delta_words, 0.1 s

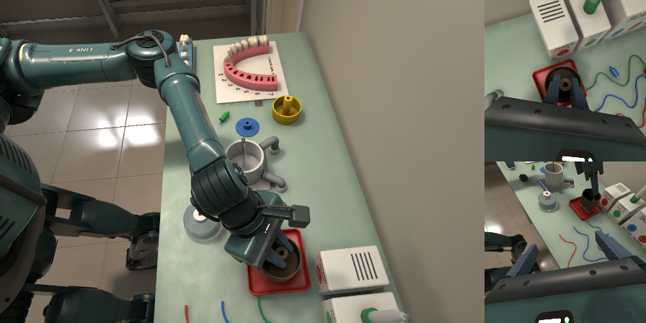R -169 448 -66, 43 60 67, 90 -28 -32, 110. L 59 503 107, 47 85 -24, -47 2 -88, 20. Base. Camera 609, -2 86 51, 100 2 0

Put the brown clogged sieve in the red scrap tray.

R right 0 L left 2 down 13 away 3 tipaway 0 close 20
